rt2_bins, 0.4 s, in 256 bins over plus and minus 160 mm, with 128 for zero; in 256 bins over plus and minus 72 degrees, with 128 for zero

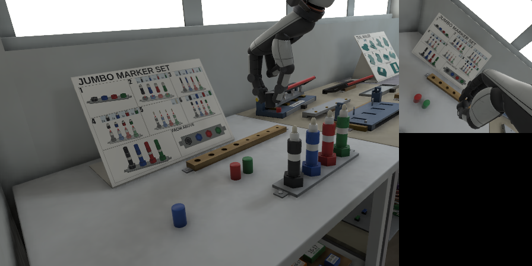R 600 121 1023, 2 0 -100, 97 25 2, 13, tips 22 47 176, 33 82 178, 7 81 178, -15 61 79, -31 60 72. Base. Camera 60 553 1167, 87 -37 -32, -42 -90 -10

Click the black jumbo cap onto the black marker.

0 54 156 145 128 128 128 255 128 128 128 128 128 128 128 128 128 128 128 128 128 128 128 128 128 128
